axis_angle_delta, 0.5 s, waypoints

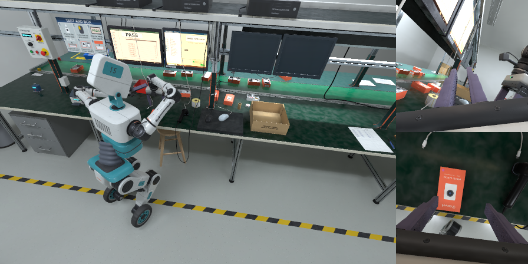R 432 16 918, 15 8 -98, 49 -87 0, 105. L 491 200 1013, 66 -66 36, -73 -45 51, 22. Base. Camera -549 -1086 1838, 63 44 -64, 59 -81 3

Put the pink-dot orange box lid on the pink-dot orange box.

done
